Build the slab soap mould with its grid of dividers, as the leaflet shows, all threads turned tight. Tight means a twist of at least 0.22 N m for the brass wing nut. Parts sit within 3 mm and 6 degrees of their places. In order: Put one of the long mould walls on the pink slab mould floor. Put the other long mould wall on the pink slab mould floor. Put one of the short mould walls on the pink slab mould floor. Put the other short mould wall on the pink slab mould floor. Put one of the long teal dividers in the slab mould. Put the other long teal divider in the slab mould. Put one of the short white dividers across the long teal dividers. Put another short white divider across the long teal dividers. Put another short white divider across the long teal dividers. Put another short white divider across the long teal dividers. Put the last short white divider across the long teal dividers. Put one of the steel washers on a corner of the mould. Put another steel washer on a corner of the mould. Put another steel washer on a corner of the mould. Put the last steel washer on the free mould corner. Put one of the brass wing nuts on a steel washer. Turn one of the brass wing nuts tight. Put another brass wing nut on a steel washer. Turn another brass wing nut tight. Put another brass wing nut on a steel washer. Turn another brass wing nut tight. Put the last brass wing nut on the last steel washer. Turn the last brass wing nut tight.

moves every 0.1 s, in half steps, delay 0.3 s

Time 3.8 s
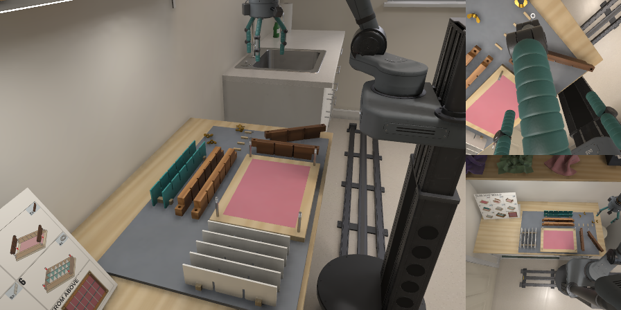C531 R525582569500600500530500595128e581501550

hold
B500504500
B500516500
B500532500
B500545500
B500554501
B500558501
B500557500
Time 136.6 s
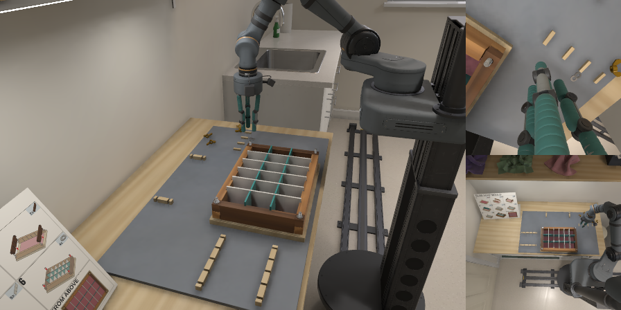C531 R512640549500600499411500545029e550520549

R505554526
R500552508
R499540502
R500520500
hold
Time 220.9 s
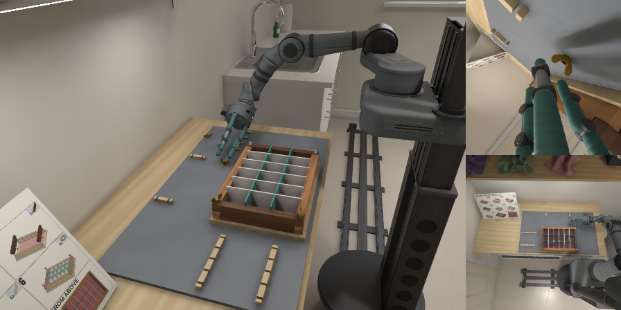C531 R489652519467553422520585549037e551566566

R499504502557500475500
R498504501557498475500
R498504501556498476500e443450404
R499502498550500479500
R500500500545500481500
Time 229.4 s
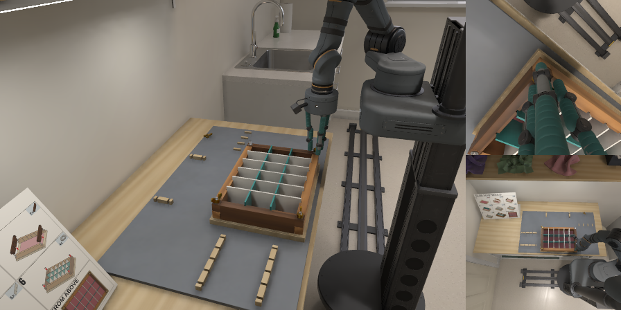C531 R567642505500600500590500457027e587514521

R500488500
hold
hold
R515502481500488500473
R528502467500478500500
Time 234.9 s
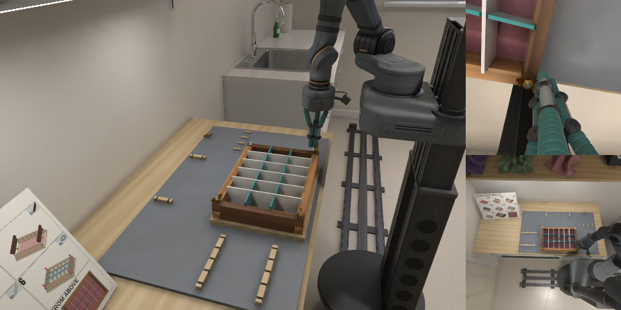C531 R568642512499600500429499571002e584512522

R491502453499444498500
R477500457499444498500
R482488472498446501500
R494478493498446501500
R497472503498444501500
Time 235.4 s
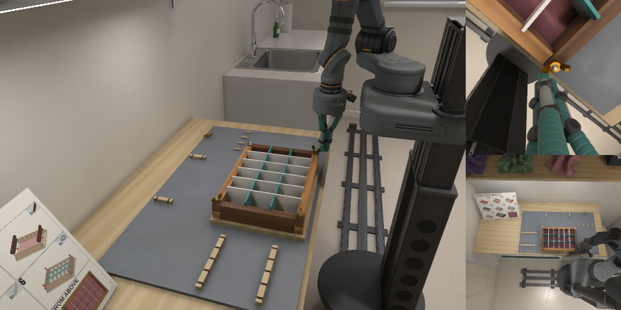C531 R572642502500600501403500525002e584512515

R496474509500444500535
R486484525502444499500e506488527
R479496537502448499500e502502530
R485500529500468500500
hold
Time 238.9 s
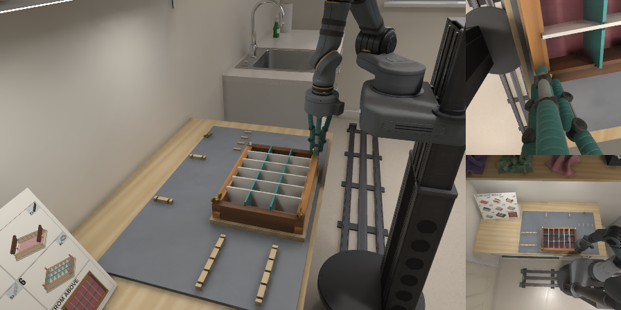C531 R567644505500600500400500494016e583515519

R500500500498616501500e499498502
R500500500498616501500
R500500500498616501500e501500504
R500500500501616502500e498496499
R500500500501616502500
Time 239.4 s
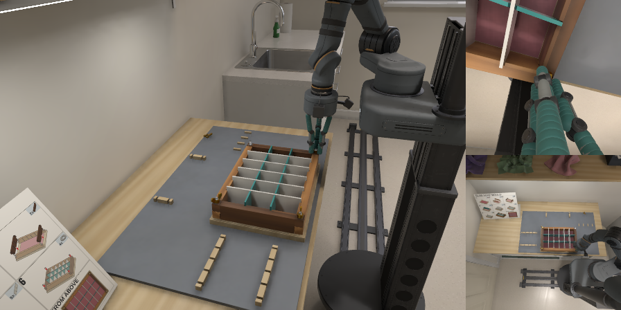C531 R566644505500600501448500585016e583515519

R500500500501616502500e504498501
R500500500501616502500
R500500500501612502500e500496500
R500500500501586502500
R500500500501556502500
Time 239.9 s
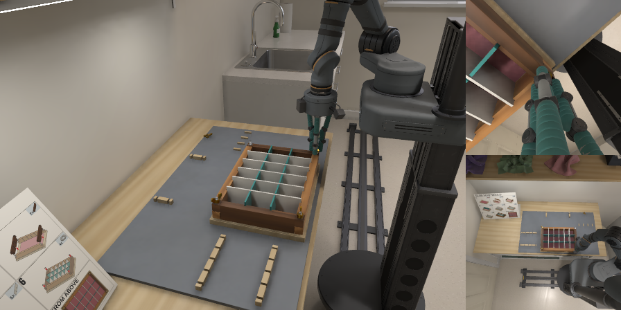C531 R566644506501600500551499586016e583515520

R500500500501530502500
hold
hold
R499500498501520502500
R500500500501532502500e495496495
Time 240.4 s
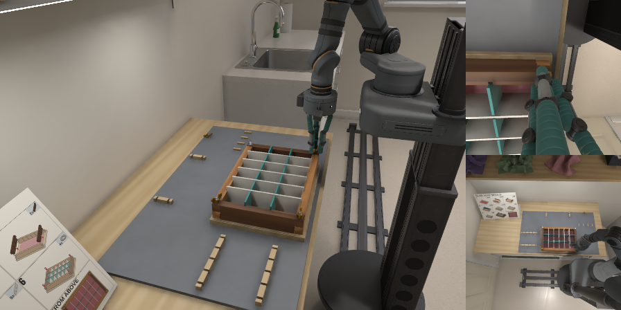C531 R567644506501600500589499546016e583515520

R500500500501526502500
hold
hold
R499500498501506502512
hold
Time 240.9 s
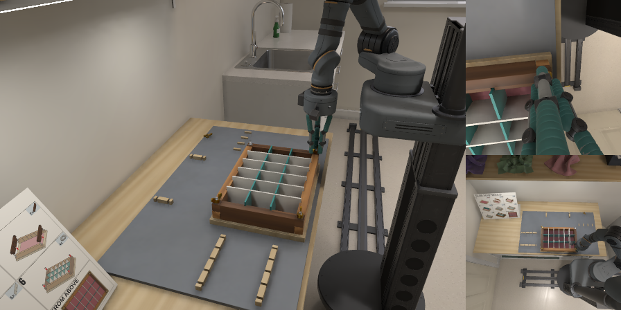C531 R567644506501600500594499534016e582514519

hold
R500500500
R499494502
R499470502
R495448504
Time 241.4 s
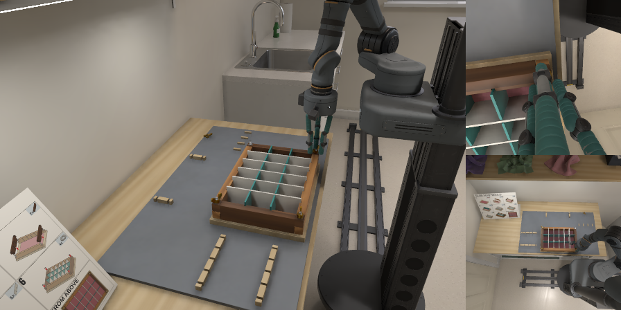C531 R567644506500600500595500532028e583515519

R473454520500510500500
R448476542502520499530
R423500557502532499500
R410516565501542502500
R410520569501550502500
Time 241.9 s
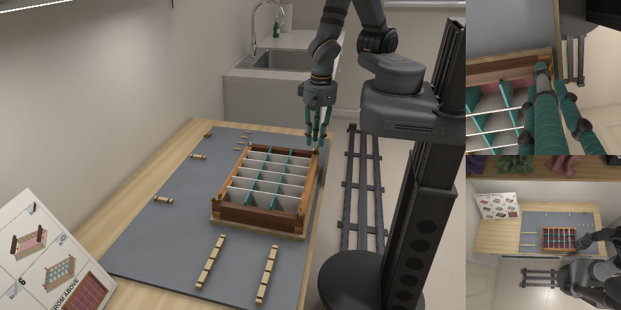C531 R563635509500600500596500527029e585509527

R410518569501556504500
R410520569503560503500
R408520570503562503500
R406520571502566506500
R409520568502566506500
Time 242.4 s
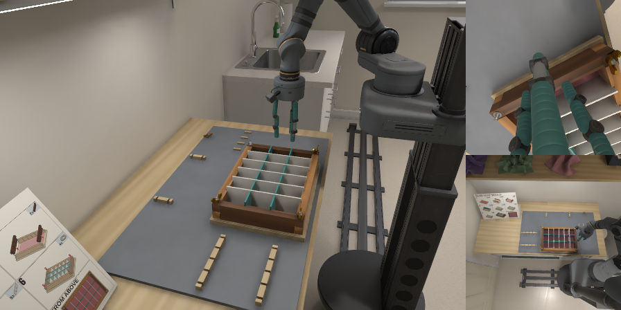C531 R539639526499600500599500483059e570517537

R408520570502568506500
R408520570500568506500e455552540
R407520568500568506500e457554537
R408520570500566506500e450552535
R407520568500562506500
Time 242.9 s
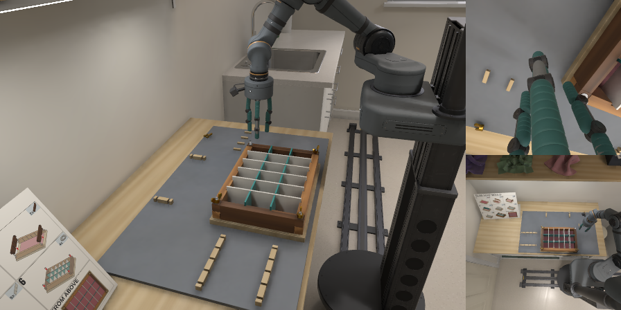C531 R515644545498600501571502429059e556528547

R405520569499560504500
R407520568501554504500
R411520567502548506500
R421518558502540506500
R431516549501530504500
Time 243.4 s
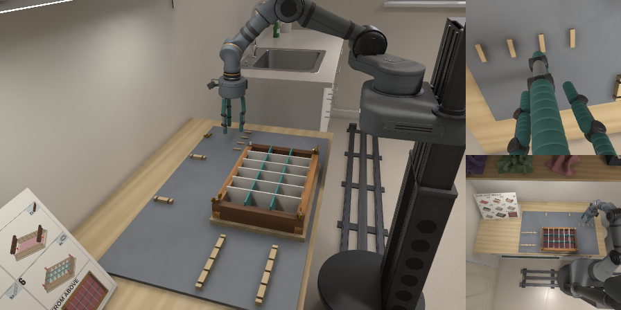C531 R490649563496600501519502402059e540544557

R446512536501520504500
R462508526501512504500
R481504514
R493502506
hold
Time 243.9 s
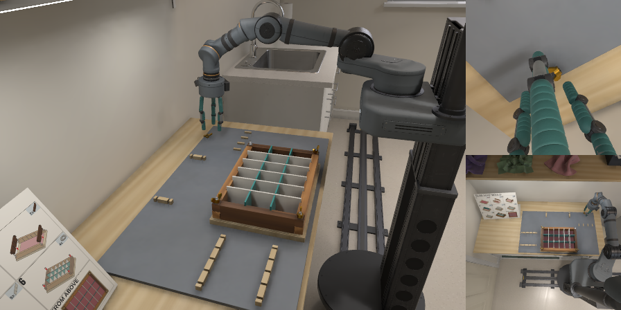C531 R472653577494600502490502401058e529559560

hold
R496522499
R494538500
R496536501
R496522501
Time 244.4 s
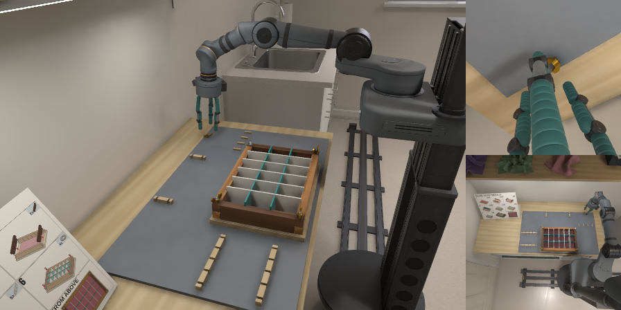C531 R471654578493600503489502401059e528561560

R499510502
R500506500
hold
R499502498500500500482
hold
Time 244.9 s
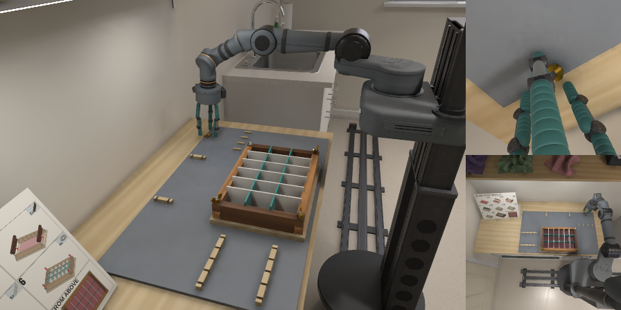C531 R470661578493600503489502401059e527566559

R498504499
R498504501
hold
hold
hold
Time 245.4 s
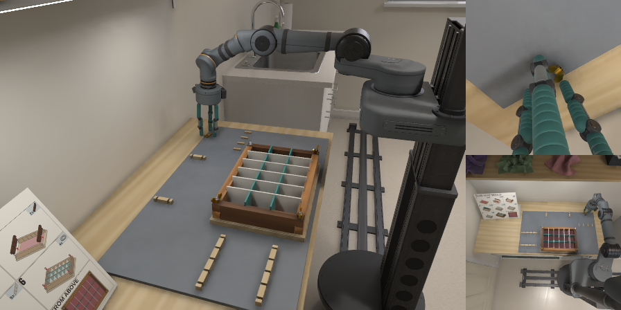C531 R470661578493600503489502401041e527566559

hold
R502500499
R505488488496490501500
R509474473492478502500
R513476459490462507500
R515488450484448511500e529474515
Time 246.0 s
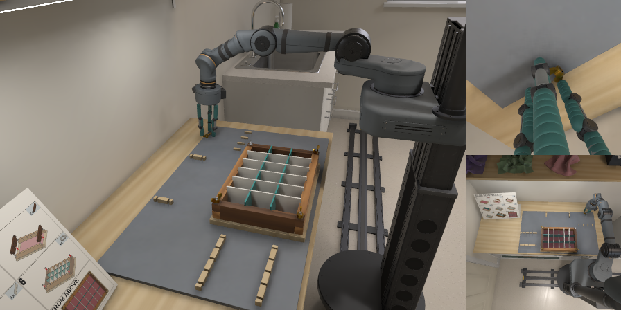C531 R470661578493600502490502401041e528564560

R515496450483442513500e534488517
R512496453482442516500
R512496455483442519500
R511496457483442521500
R511496459486444525500
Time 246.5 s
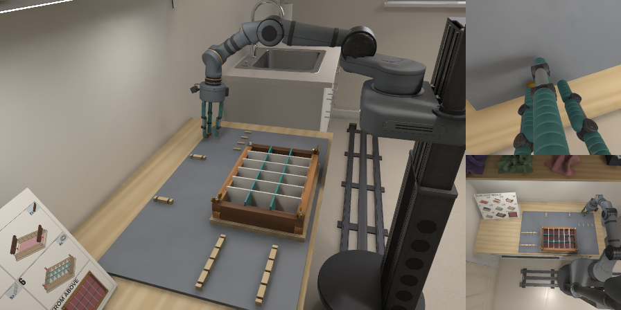C531 R473657566487598487532491406041e535558563

R510496462487444527500
R510496462487444529500
R510496464486446531500
R509496464487448533500
R509496466489450534500e530536516
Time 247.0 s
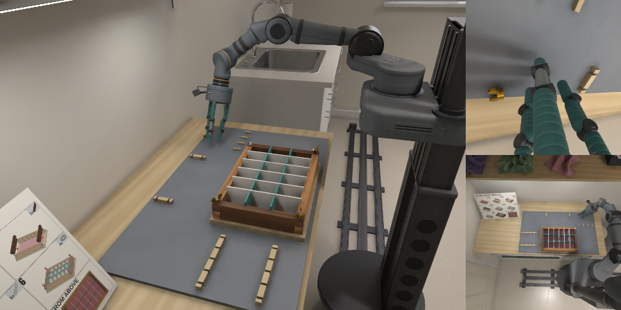C531 R476656555479592466577494436041e542559567

R509496464490450538500
R510494464491452540500
R509494464493454541500
R509496464494456543500
R510496464492458546500
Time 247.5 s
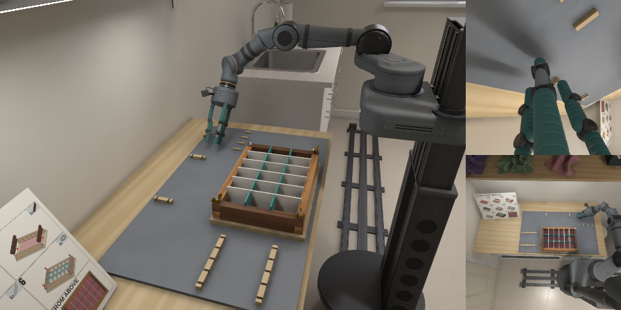C531 R479654545473580446596518479041e549567571

R510496464493460548500
R510494464495460549500
R512494461496462551500
R513494459496466551500e526554495
R513494457496468553500
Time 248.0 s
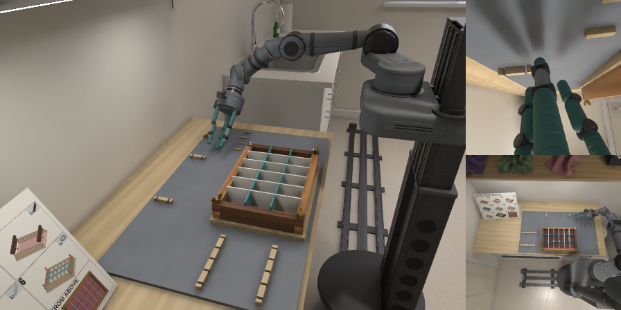C531 R482653535467563430581556513041e555577572

R514494454497470555500
R515498452496474553500
R513494457497480547500
R512498461496484538500
R509512474498490523500
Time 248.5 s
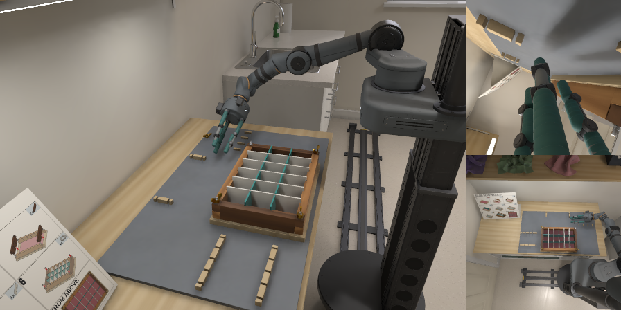C531 R485652523464544418538587531041e562591569

R504524486498496509500
R499518496
R500506500500500500500
hold
hold
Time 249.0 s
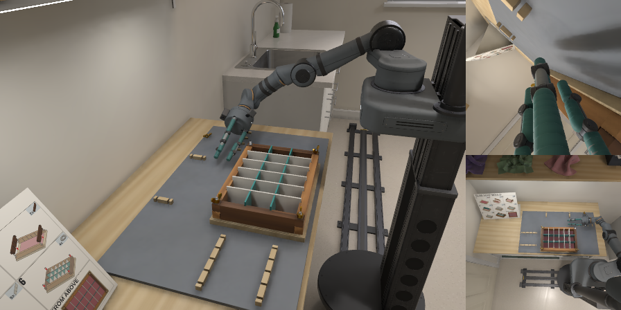C531 R488654516464534413513594531041e563599567

R493488525514496504500
R484478552529492513518
R475484580550482521500
R473500595570472526500
R468506601580462527500
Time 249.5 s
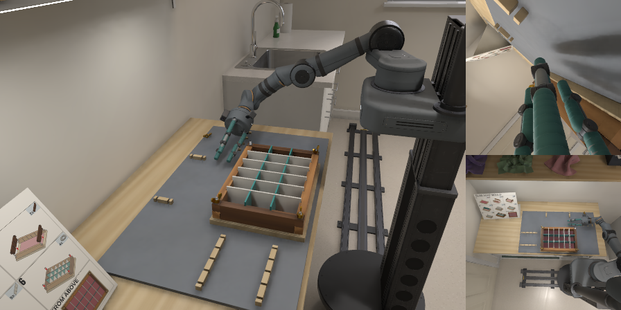C531 R486652520464539415510592538041e563594569

R471506596580456525500
R474506591578450519500
R476506592579446513500
R473504595574442506500
R473504595570440499500
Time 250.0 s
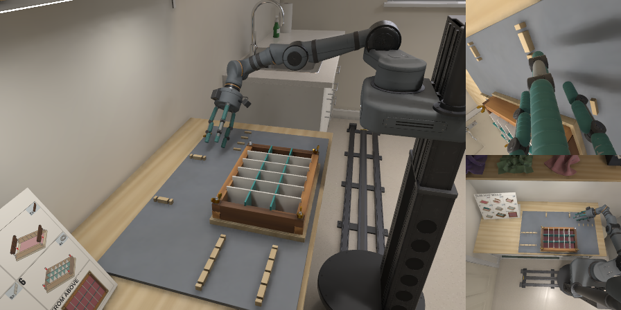C531 R479652544473578443472550582059e553578570

R472504593562444493500
R476502584551454490500
R482500568537468491500
R488500547523480493500
R495500526512490497500
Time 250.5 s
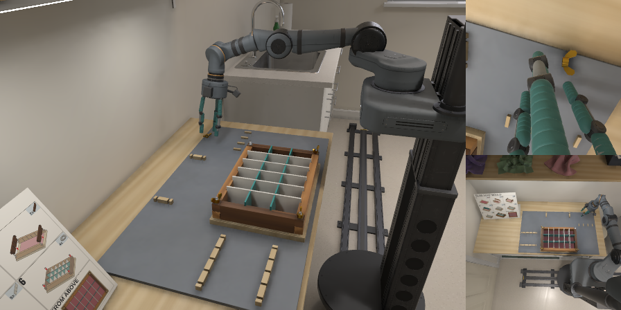C531 R472653569489599489428500570059e535569563

R496502507
R498502501502500499500
hold
hold
R500522500
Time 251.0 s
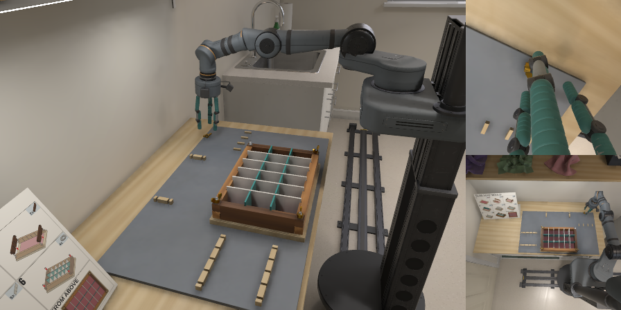C531 R470653578493600502420493559059e531569561

R498540501500498500500
R498538501
R496522501
R498510501
hold
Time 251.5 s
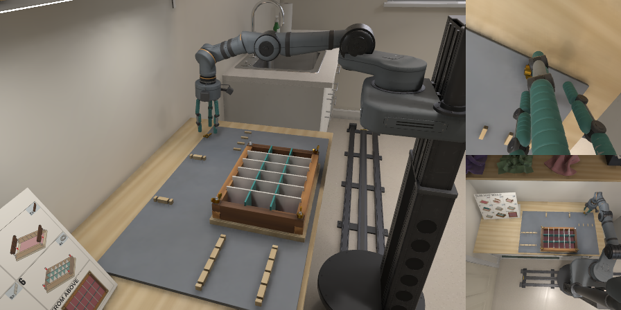C531 R470659578494600502419494559059e530573560

R500502500
R500502500500500500482
R500502500
R500502500
Re500510500
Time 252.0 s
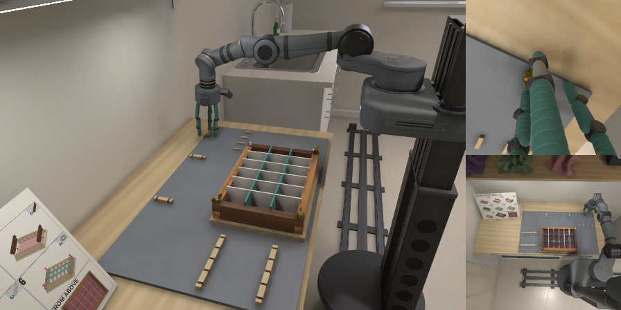C531 R469661578494600502419493559059e529574560

hold
hold
hold
hold
R500500500500502500500
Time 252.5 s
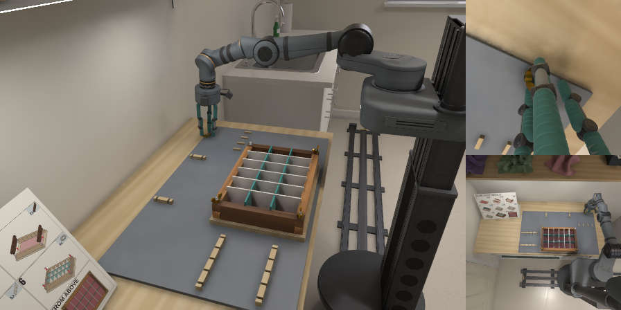C531 R469661578494600502419494559041e530575560

R504486491497512503500
R506474477493524504500
R510476468485538506500
R511488459479552508500
R511496459476558509500
R509498460475560507500
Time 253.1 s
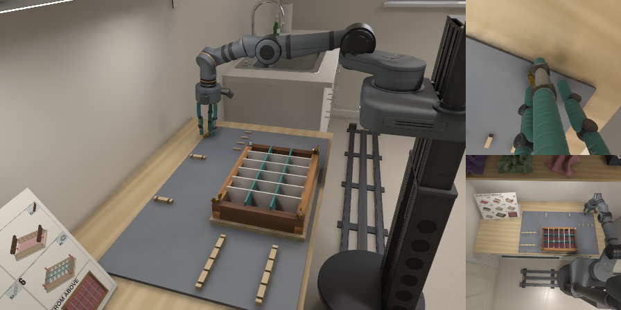C531 R470658575492600500427494568041e534573561

R509496466472558504500e541520513
R507496467471558502500e534512511
R508498469469558501500e533498513
R506496469468556499500e534498511
R511500472468556497500e532516512
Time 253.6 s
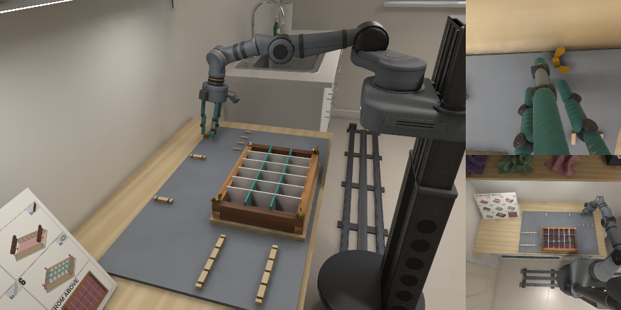C531 R473657565481597485473510596041e545576564

R506496471467556495500
R508498471467554493500
R506498471464552491500
R507496473464552490500
R507498475463552488500
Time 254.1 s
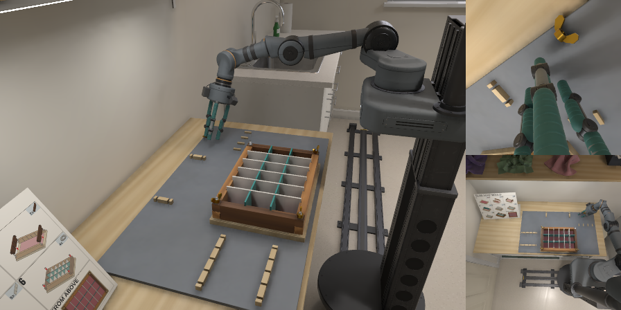C531 R475656556472591470525537589041e553578566

R507496473461550488500
R507496473461548486500e525500507
R509496473460546484500
R507496473460546482500
R507496475459544480500
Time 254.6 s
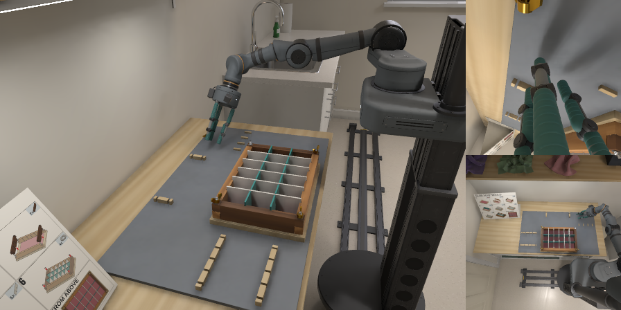C531 R477655550464583457562556555041e559580568

R507496473457542479500
R509496473456540477500
R508496471456538475500
R507496473456538475500
R508496471455536473500
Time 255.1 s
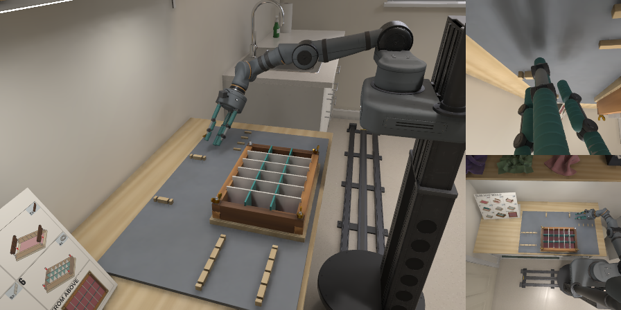C531 R479653542456570443586551495041e566582569

R508496471455534473500
R508496471454532471500e512516497
R510496468452530470500e513520496
R511494466452528470500
R512494463454526469500
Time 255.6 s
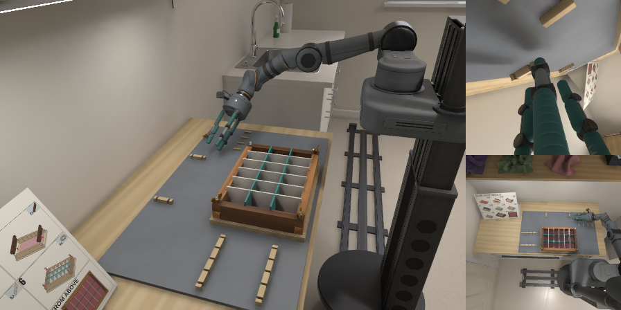C531 R481652534450555433585517450041e569585569

R512494461454524469500
R510496464459520472500
R508500471466514476500
R507514479479508485500
R504524491
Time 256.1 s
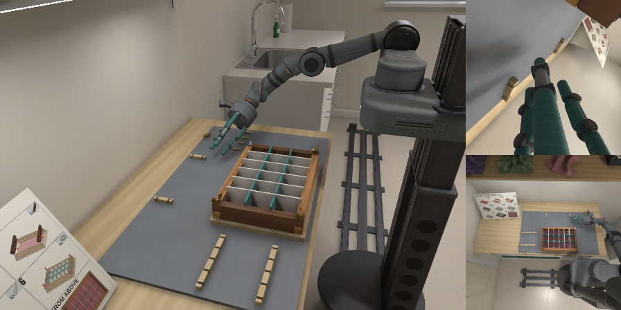C531 R484651524446539426567467434041e571588566

R501518496
R499506498500500500500
hold
hold
R494486524506502492500
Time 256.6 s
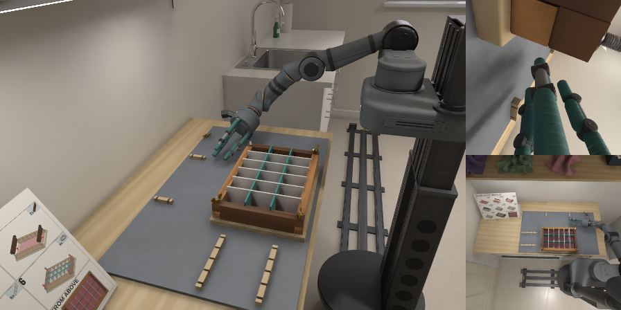C531 R485654520445534424560453436041e570592566

R486476552513504482518
R476486584527510463500
R471502602538516445500
R468508613548524436500
R468510615556530434500
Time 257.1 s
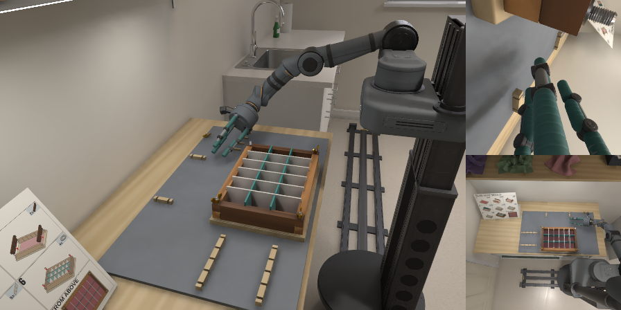C531 R483651528447545428554452431045e566580569

R470506613558534440500e403414467
R467504611557534446500e398454456
R470502606552530456500e402490457
R472502591545526466500e420516458
R481502572535518477500
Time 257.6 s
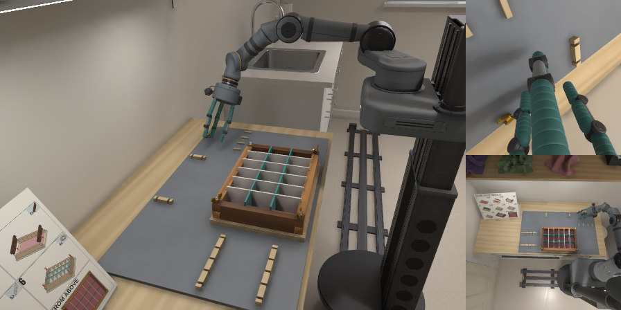C531 R475653558473592470509472405059e542555566

R487500549523510485500
R496500528512506492500
hold
hold
R500500500
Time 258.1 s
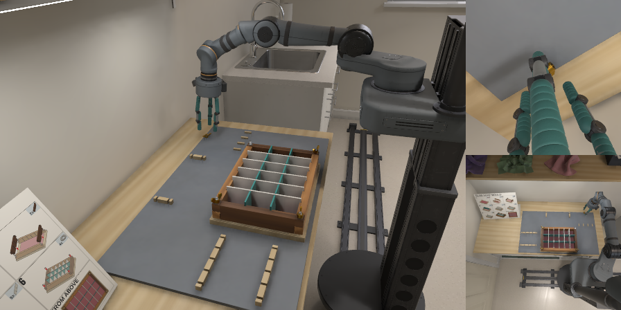C531 R470653577493600501489501401059e528561560

hold
R498504499
R498520499
R496538501500498500500
R497536503
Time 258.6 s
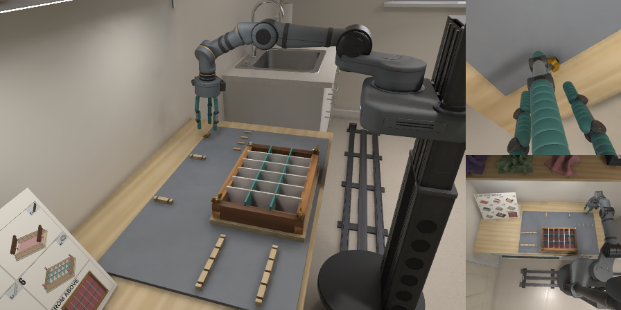C531 R470653578494600503488502401059e528561559

R496522501
R499510502
R500506500
R498504501
R498502501500500500482
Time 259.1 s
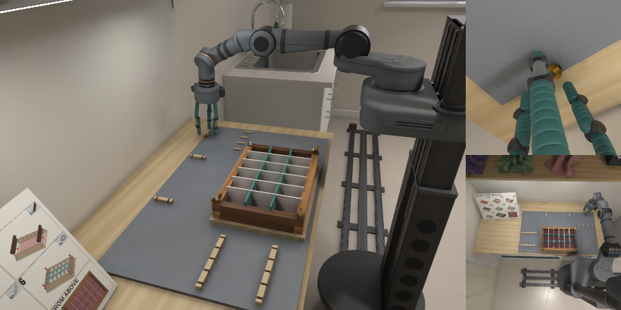C531 R469660578494600503489502401059e527567559

R500502500
hold
R500502500
hold
hold
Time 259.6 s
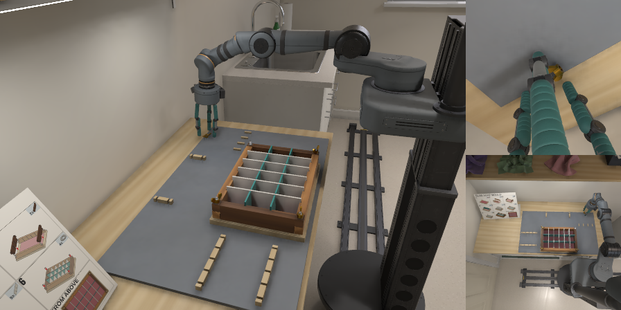C531 R469661578494600503489502401052e526568559

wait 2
R500500500
R503488489497490503500
R507474475493478504500
R514474461490464507500
R517486449484450511500
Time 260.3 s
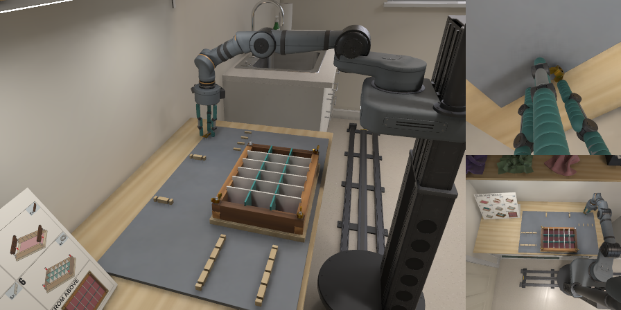C531 R469661578494600502490502401041e527566559

R516496448483442513500e532486518
R513498452482442516500
R512496455482442518500
R513496457483442521500
R511496457486444523500
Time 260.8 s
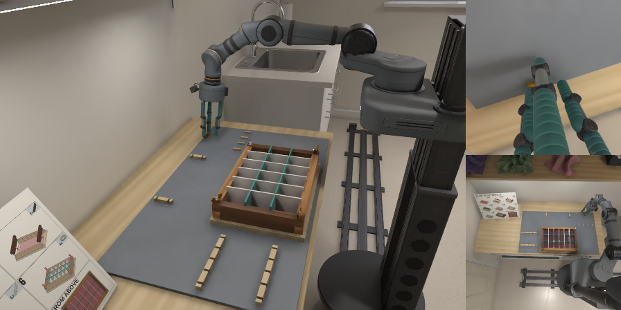C531 R473657566487598487531492405041e535558563

R512496461486444525500
R510496462487446529500
R510496464486448531500e531526520
R510496464488448532500
R510496464489448534500
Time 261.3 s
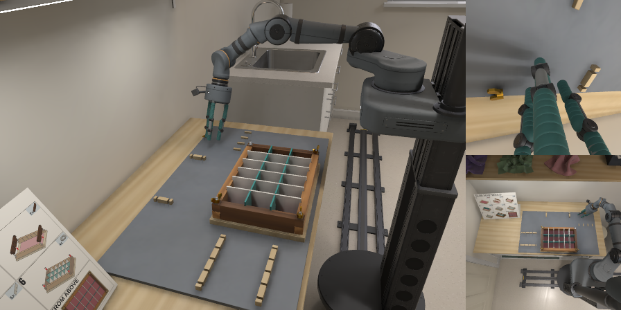C531 R476655555480592466577493436041e542559567

R510496464490450538500
R511496466491452540500
R511496466491454542500
R510496464491456542500
R510496462494456545500
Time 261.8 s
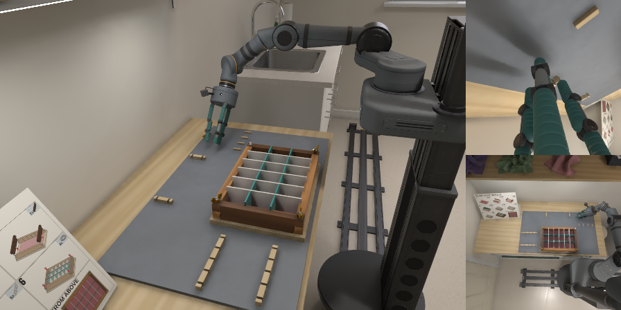C531 R479654545473580447596518478041e549567571

R510494462495458547500
R512494463495462549500
R512494463493464550500e529558500
R513494459494464552500e528562496
R513496457496466553500
